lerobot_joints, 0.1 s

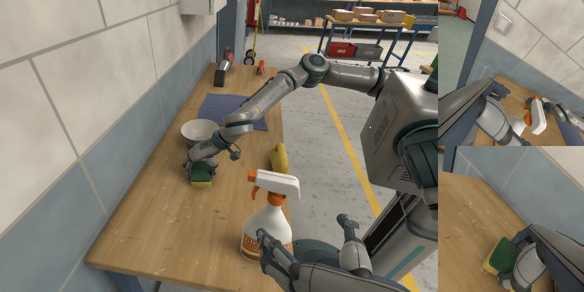R joints 101 -10 67 61 60 58 -133, 608 206 21, 5 1 -100, 93 36 5, 51, tips 15 13 122, 21 81 122, 3 77 123, -13 75 119, -27 75 107. L joints 144 130 87 108 -26 -114 88, 319 471 268, 30 -88 -37, -88 -40 26, 93, tips 15 10 122, 21 -104 119, 4 -105 123, -13 -106 119, -28 -101 98. Torso joints 746. Camera 370 676 553, 27 -74 -62, -93 -36 1
{"right_j1.pos": 100.7, "right_j2.pos": -9.7, "right_j3.pos": 66.8, "right_j4.pos": 61.2, "right_j5.pos": 60.3, "right_j6.pos": 57.9, "right_j7.pos": -133.4, "right_grip.pos": 55, "right_thumb_x.pos": 15.2, "right_thumb_y.pos": 13.0, "right_thumb_z.pos": 122.5, "right_index_x.pos": 21.4, "right_index_y.pos": 81.1, "right_index_z.pos": 122.4, "right_middle_x.pos": 3.4, "right_middle_y.pos": 77.0, "right_middle_z.pos": 123.4, "right_ring_x.pos": -13.0, "right_ring_y.pos": 75.4, "right_ring_z.pos": 119.3, "right_little_x.pos": -27.4, "right_little_y.pos": 75.5, "right_little_z.pos": 107.2, "left_j1.pos": 144.1, "left_j2.pos": 129.8, "left_j3.pos": 87.3, "left_j4.pos": 107.7, "left_j5.pos": -25.8, "left_j6.pos": -113.9, "left_j7.pos": 88.2, "left_grip.pos": 100, "left_thumb_x.pos": 14.9, "left_thumb_y.pos": 10.0, "left_thumb_z.pos": 122.1, "left_index_x.pos": 21.4, "left_index_y.pos": -104.0, "left_index_z.pos": 118.8, "left_middle_x.pos": 3.9, "left_middle_y.pos": -105.0, "left_middle_z.pos": 122.7, "left_ring_x.pos": -12.7, "left_ring_y.pos": -105.9, "left_ring_z.pos": 119.2, "left_little_x.pos": -27.9, "left_little_y.pos": -101.2, "left_little_z.pos": 98.5, "t1.pos": 745.8}

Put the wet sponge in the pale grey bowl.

{"right_j1.pos": 103.6, "right_j2.pos": -8.8, "right_j3.pos": 68.3, "right_j4.pos": 62.1, "right_j5.pos": 62.2, "right_j6.pos": 59.7, "right_j7.pos": -135.6, "right_grip.pos": 39, "right_thumb_x.pos": 15.0, "right_thumb_y.pos": 18.7, "right_thumb_z.pos": 121.3, "right_index_x.pos": 21.5, "right_index_y.pos": 80.7, "right_index_z.pos": 122.4, "right_middle_x.pos": 3.8, "right_middle_y.pos": 75.5, "right_middle_z.pos": 122.7, "right_ring_x.pos": -12.7, "right_ring_y.pos": 74.5, "right_ring_z.pos": 119.9, "right_little_x.pos": -27.3, "right_little_y.pos": 75.1, "right_little_z.pos": 107.3, "left_j1.pos": 144.0, "left_j2.pos": 129.9, "left_j3.pos": 87.4, "left_j4.pos": 107.9, "left_j5.pos": -25.7, "left_j6.pos": -113.9, "left_j7.pos": 88.3, "left_grip.pos": 100, "left_thumb_x.pos": 14.7, "left_thumb_y.pos": 10.4, "left_thumb_z.pos": 122.3, "left_index_x.pos": 21.3, "left_index_y.pos": -104.9, "left_index_z.pos": 118.9, "left_middle_x.pos": 4.4, "left_middle_y.pos": -105.8, "left_middle_z.pos": 122.8, "left_ring_x.pos": -12.7, "left_ring_y.pos": -105.9, "left_ring_z.pos": 119.2, "left_little_x.pos": -27.9, "left_little_y.pos": -101.4, "left_little_z.pos": 98.4, "t1.pos": 745.8}
